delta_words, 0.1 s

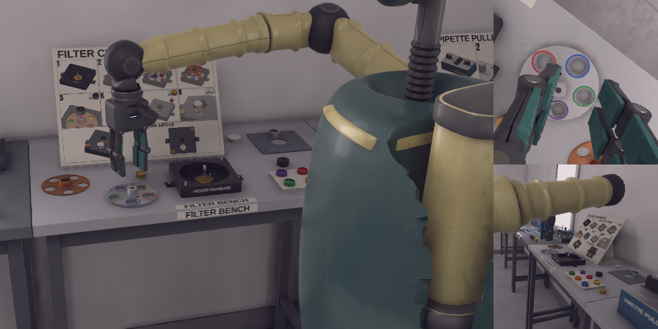R -234 618 1358, 1 100 0, -81 0 -58, 40. Base. Camera 717, 2 41 91, 100 -4 0

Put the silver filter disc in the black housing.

R down 9 away 20 tipaway 0 B500500500
